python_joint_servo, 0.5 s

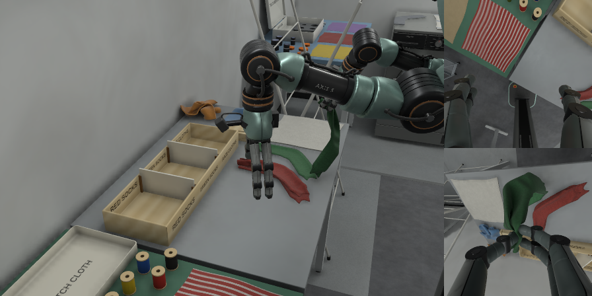R joints -28 -5 140 -29 -96 -72, 303 -327 258, 21 -42 -88, 50 82 -27, 0, tips 0 -7 143, 12 9 145, -12 9 145. L joints 45 -17 64 -13 -109 98, 613 98 312, 0 0 -100, 0 -100 0, 126, tips 0 75 145, 12 -74 147, -12 -74 147. Torso joints 940. Base. Camera 774 839 800, -11 -86 -50, -99 13 -1
right.servo_j([-0.483, -0.090, 2.448, -0.501, -1.680, -1.260])
right.gripper.move(0.000)
right.move_thumb(0.000, -0.007, 0.143)
right.move_index(0.012, 0.009, 0.145)
right.move_middle(-0.012, 0.009, 0.145)
left.servo_j([0.779, -0.292, 1.112, -0.220, -1.905, 1.706])
left.gripper.move(0.126)
left.move_thumb(0.000, 0.075, 0.145)
left.move_index(0.012, -0.074, 0.147)
left.move_middle(-0.012, -0.074, 0.147)
torso.move(0.940)
base.move(0.000, 0.000, 0.000)

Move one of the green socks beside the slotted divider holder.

right.servo_j([-0.474, 0.158, 2.355, -0.293, -1.644, -1.045])
right.move_thumb(0.000, -0.004, 0.142)
right.move_index(0.012, 0.006, 0.144)
right.move_middle(-0.012, 0.006, 0.144)
left.servo_j([0.779, -0.292, 1.111, -0.219, -1.905, 1.707])
